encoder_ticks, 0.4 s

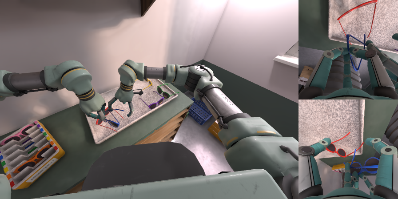R joints 83 7 -87 90 -114 88 67, 451 116 133, -10 33 -94, -97 17 17, 95, tips 0 -56 147, 48 28 147, -49 25 147. L joints 97 48 -95 129 -120 106 29, 385 200 171, -1 0 -100, 95 -30 -1, 2, tips 0 11 146, 6 -4 145, -5 -7 144. Torso joints 425. Base. Camera 105 -7 597, 65 -7 -76, -10 -99 0
2996,2132,1063,3075,749,3055,2812,95,0,-56,147,48,28,147,-49,25,147,3151,2594,972,3512,686,3257,2379,2,0,11,146,6,-4,145,-5,-7,144,425,0,0,2048

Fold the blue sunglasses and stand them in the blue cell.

2982,2152,1074,3165,719,3069,2874,96,0,-56,147,48,28,147,-49,29,147,3150,2594,972,3510,684,3256,2379,0,0,-3,138,-10,5,134,7,5,135,425,0,0,2048
